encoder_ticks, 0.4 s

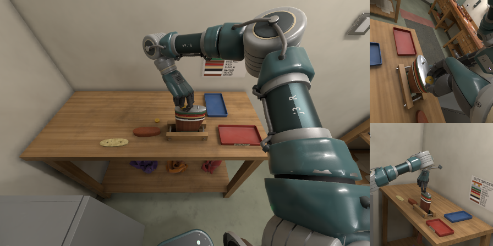R joints 113 22 -121 72 -54 111 13, 540 -140 998, 2 1 -100, -88 -47 -2, 18, tips 14 30 124, 23 63 125, 7 64 125, -10 40 62, -21 39 56. Torso joints 647. Base. Head -18 48. Camera 139 -17 1366, 63 -21 -75, -30 -95 1
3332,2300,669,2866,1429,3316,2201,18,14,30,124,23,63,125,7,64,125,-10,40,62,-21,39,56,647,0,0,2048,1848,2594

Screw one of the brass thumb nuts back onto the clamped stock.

3321,2375,668,2822,1623,3216,2591,2,18,42,120,23,58,123,6,58,122,-10,40,59,-21,40,54,646,0,0,2048,1849,2594
